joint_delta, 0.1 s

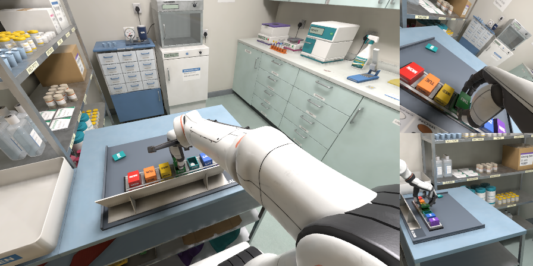R joints -4 -16 133 -13 30 0, 514 40 82, 0 -1 -100, 100 0 0, 47, tips 21 33 176, 33 102 178, 9 102 178, -15 60 80, -31 59 72. Torso joints 395. Base. Camera 21 127 632, 72 -27 -64, -34 -94 0

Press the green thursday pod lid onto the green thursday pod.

R500500500500500500486t501511498i499494499m500495499r500500500l501499500 B500500500
